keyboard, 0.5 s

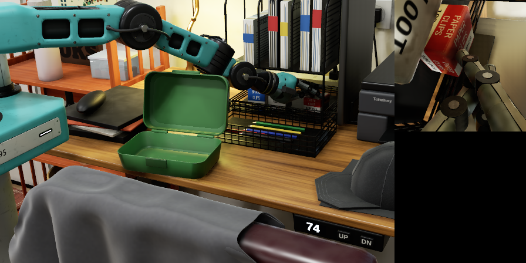R 275 491 1412, 87 40 30, 35 -91 20, 0, tips 0 20 119, 19 3 129, 0 30 133, -19 8 131. Camera 1283, -2 38 93, 100 5 0

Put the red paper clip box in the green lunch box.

> d2 r8 w4 i1 e1 l5 thumb 0 -1 1 index 0 2 0 middle 0 2 -2
